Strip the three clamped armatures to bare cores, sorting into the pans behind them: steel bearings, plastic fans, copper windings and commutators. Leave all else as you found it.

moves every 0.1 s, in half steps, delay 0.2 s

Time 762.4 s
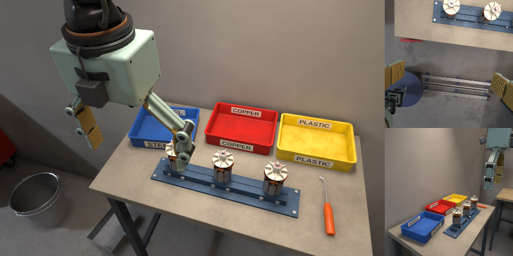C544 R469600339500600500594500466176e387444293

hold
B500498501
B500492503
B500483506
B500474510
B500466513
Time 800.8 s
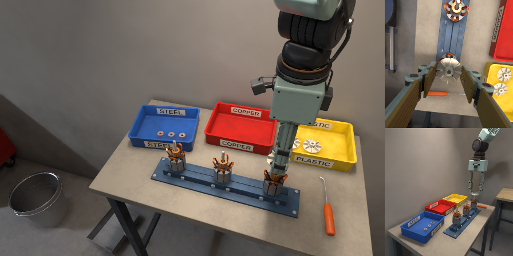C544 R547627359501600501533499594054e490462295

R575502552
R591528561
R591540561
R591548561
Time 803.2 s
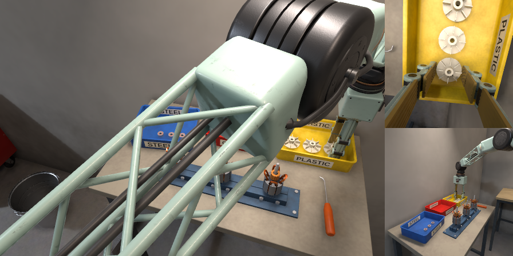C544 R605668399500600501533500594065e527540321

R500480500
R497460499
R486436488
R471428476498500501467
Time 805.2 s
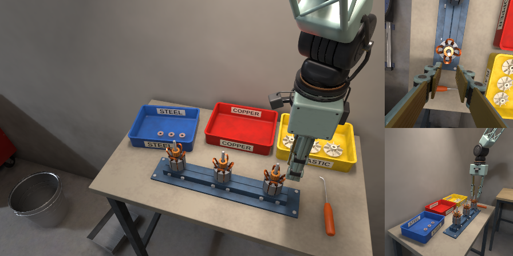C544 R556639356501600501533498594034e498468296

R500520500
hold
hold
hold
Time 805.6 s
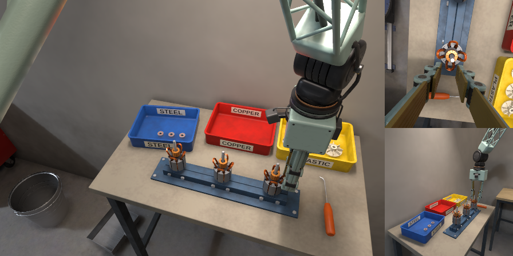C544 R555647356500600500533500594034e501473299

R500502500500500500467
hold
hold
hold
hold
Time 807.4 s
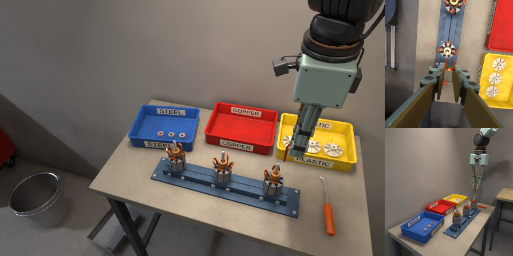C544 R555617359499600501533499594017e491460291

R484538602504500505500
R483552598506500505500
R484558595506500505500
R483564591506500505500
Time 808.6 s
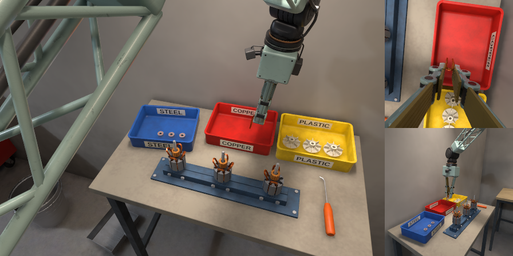C544 R545644413489599502533502594017e497501328

R496548514
R499524503
R500512500
hold
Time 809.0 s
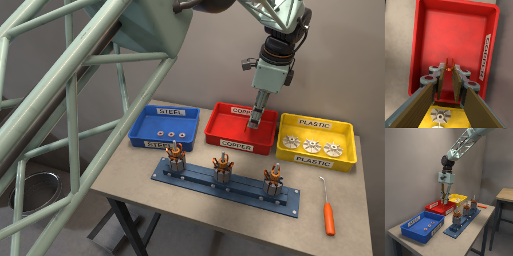C544 R544657421487599503533501594017e498514334

hold
R498502501500500500516
hold
hold
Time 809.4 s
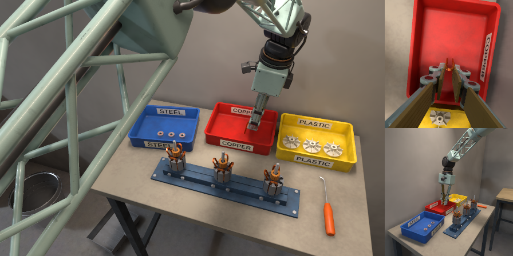C544 R544658421487599505533500594017e499513333

hold
R500496500
R500480500
R501458496
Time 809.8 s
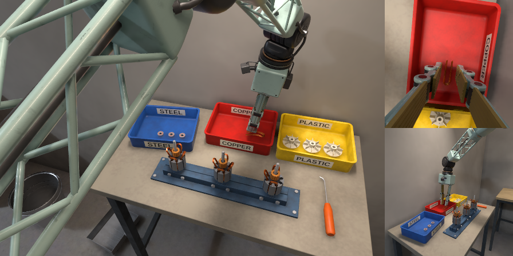C544 R544659421487599505533500594033e498513334

R500436479499500498500
R497426459499500496500
R492426435498500494500
R491432419496500495500
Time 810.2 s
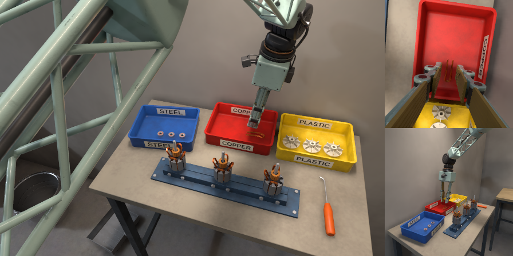C544 R544651420487599505533500594033e497507331

R491442406494500495500
R492450402495500497500
R491460398495500497500
R490466396494500495500
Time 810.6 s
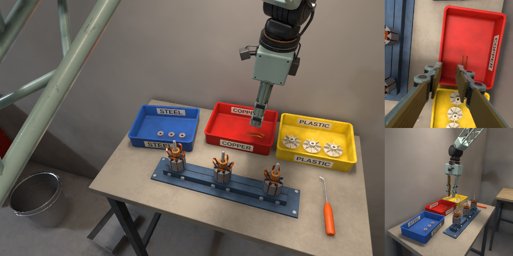C544 R542637404492600505533498594033e492487320

R489478392492498496500
R491490392492498496500
R493514397492500496500
R491536406492500496500
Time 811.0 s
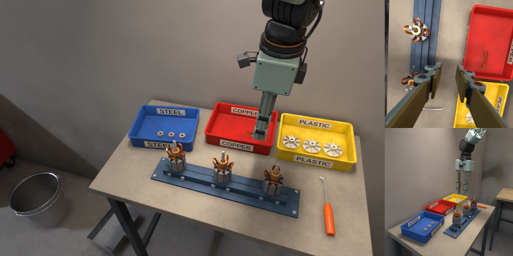C544 R540630382496600504533497594033e488470306

R494564435492500496500
R498578461
R498570486
R499548496
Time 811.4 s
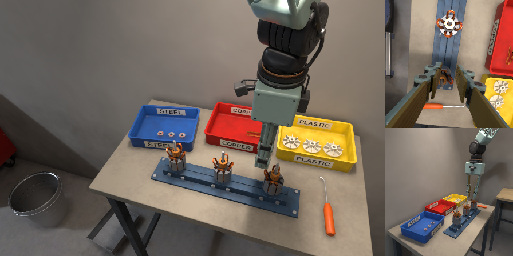C544 R539636364499600502533498594033e489465300

R500522500497500499500
hold
hold
hold
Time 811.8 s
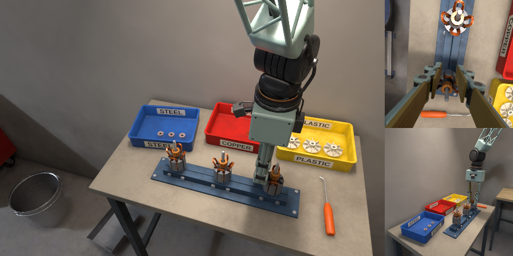C544 R538647362499600500533500594033e492470304

R500500500500500500467
hold
hold
hold
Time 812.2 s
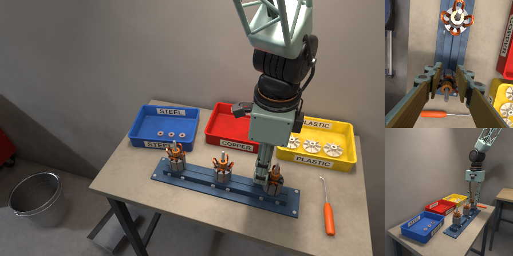C544 R538647362500600500533500594032e492470304

hold
hold
R499498498
R499486498
R499468498
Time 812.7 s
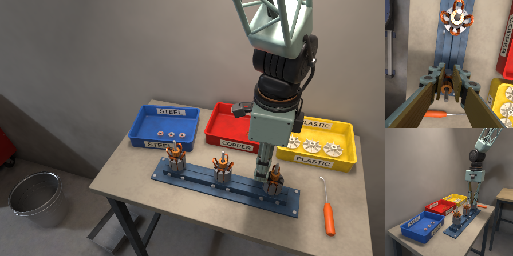C544 R538647362500600500533500594018e492470304

R499434498
R501414502
R502400512499500498500
R505410528497500499500
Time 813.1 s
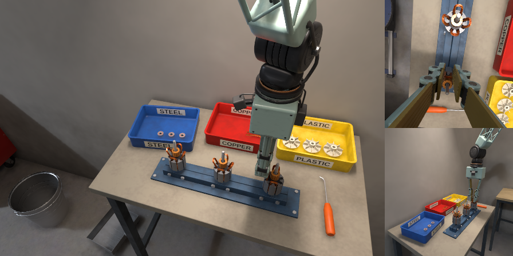C544 R538639362500600501533499594018e490467302

R508444558495500497500
R515484588496500495500
R519520605496500495500
R517536608498500494500
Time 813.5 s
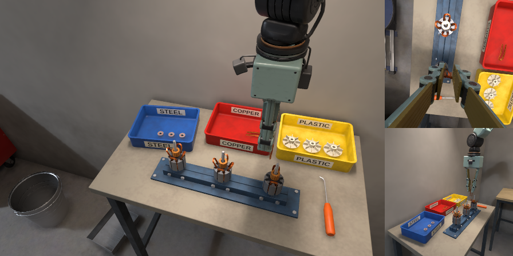C544 R540623370502600499533500594018e484460298

R517552606502500493500
R516558602503500491500
R517564600503498491500
R517568600503498491500
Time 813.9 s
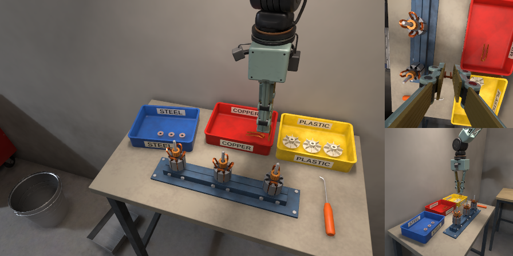C544 R543630391505600496534503594018e486475313

R516572596502500493500
R514572592504500492500
R514576584503498491500
R512576572
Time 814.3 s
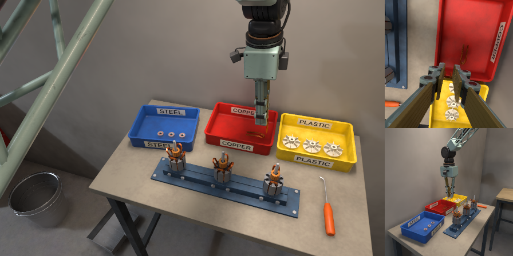C544 R546643411508599494534503594018e487494329

R508564546504500492500
R505548522
R500526506
hold
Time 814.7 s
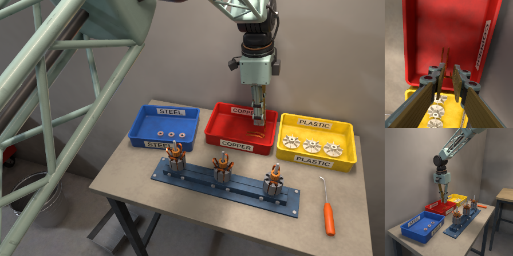C544 R549656424512599494533502594018e488512339

hold
hold
R501502497498500501515
hold
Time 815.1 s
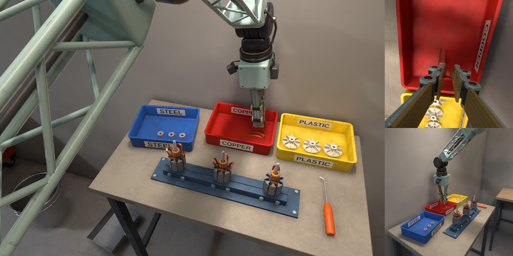C544 R548658424513599496533499594018e488513340

hold
hold
R501488502
R501468502
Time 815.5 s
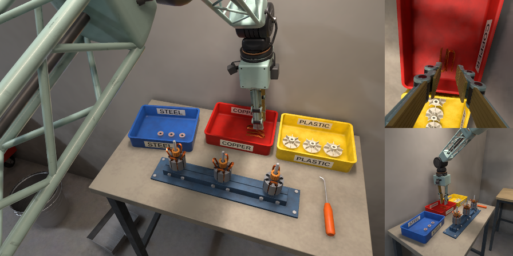C544 R549659424513599495533500594033e488514340

R494444489501500502500
R484430469501500504500
R475424447502500506500
R467428429502500506500
